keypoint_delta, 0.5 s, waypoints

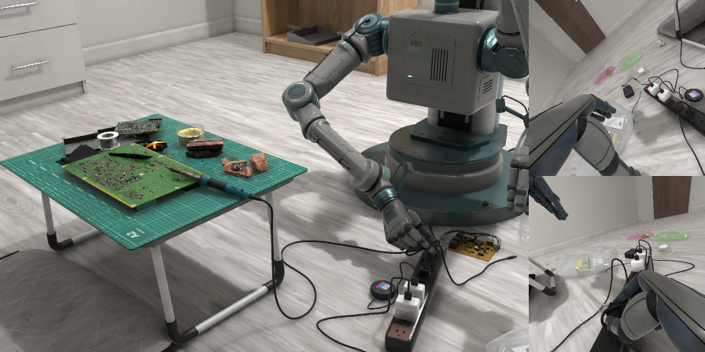R 348 752 1210, 74 62 -26, -33 -1 -94, 2, tips 15 32 122, 16 66 123, 7 32 70, -8 29 64, -17 31 56. L 478 565 1085, 0 100 0, 51 0 86, 93, tips 15 10 122, 21 -103 119, 4 -105 123, -13 -106 119, -28 -102 98. Camera 821, -2 42 91, 100 5 0

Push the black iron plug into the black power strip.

R521462479449550531458549538t504531486i504469489m500500499r500500499l501500500 L500500500
